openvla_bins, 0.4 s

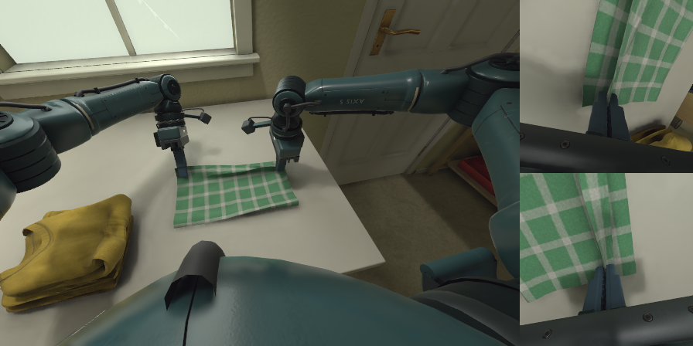R 56 -20 553, -1 61 79, -18 -78 60, 2. L -205 -2 536, 12 95 29, 19 26 -95, 2. Base. Head -14 48. Camera 1225, 0 -66 -75

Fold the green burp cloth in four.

129 128 129 115 130 126 0 129 128 128 128 128 128 0 128 128 128 128 128
